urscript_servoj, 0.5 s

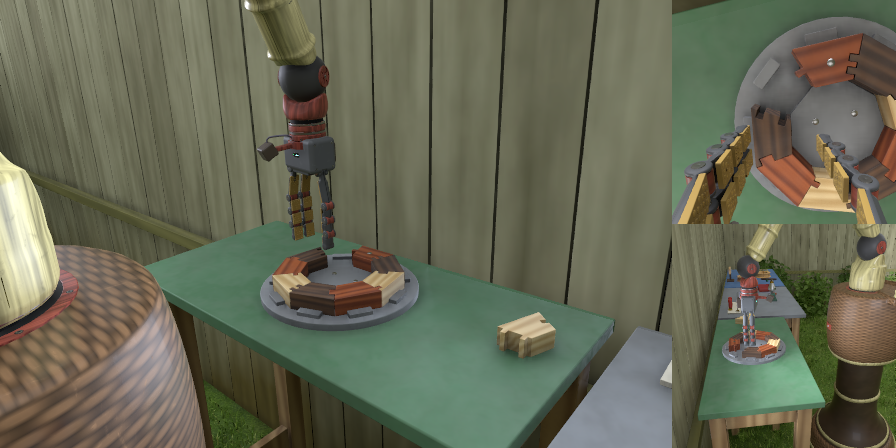R joints -18 28 33 85 0 33 28, 595 185 89, 0 0 -100, -17 -99 0, 68. Torso joints 310. Base. Camera -9 -478 416, 67 67 -33, 70 -72 -5
servoj([-0.3155, 0.4966, 0.5687, 1.4844, -0.0037, 0.5836, 0.4876])
rq_move(124)
set_torso([0.310])
set_base([0.000, 0.000, 0.0000])

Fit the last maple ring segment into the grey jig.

servoj([-0.0787, 0.4449, 0.5788, 1.5322, 0.0080, 0.5853, 0.3022])
set_base([0.000, 0.000, 0.0002])
